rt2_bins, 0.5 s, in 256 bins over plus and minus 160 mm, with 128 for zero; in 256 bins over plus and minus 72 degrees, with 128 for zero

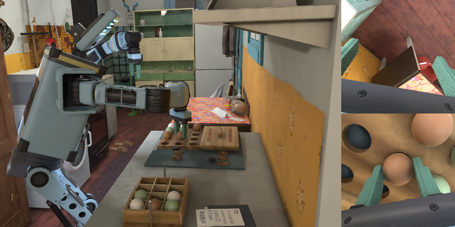R 499 -259 48, 0 -1 -100, -21 98 -1, 43. L 430 168 295, 0 0 -100, 0 100 0, 110. Base. Camera -148 -1580 540, 40 88 -25, 91 -42 -3

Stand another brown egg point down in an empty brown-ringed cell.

0 128 128 142 128 128 128 167 128 128 128 128 128 128 0 128 128 128
